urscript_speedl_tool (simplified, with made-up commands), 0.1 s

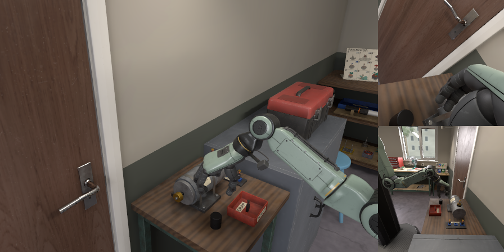R 92 558 738, 2 99 13, -100 1 7, 58, tips 19 18 149, 31 96 150, 8 93 150, -13 49 79. Camera 673, 0 41 91, 100 -1 0

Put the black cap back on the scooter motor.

speedl(in_tool([0.096, -0.002, 0.083, -0.04, 0.33, -0.33]), a=5)
rq_move(134)
set_thumb([0.000, 0.000, 0.000])
set_index([0.000, 0.000, 0.000])
set_middle([0.000, 0.000, 0.000])
set_ring([0.000, 0.000, 0.000])
